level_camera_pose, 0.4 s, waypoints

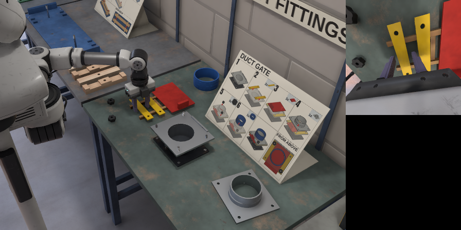R -123 1003 1231, 0 100 0, 85 0 53, 44. Base. Camera 1030, 0 65 76, 100 -1 0
R469751558500600500585500553044 B500500500

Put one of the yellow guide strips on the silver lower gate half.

R469751558500600500585500553018
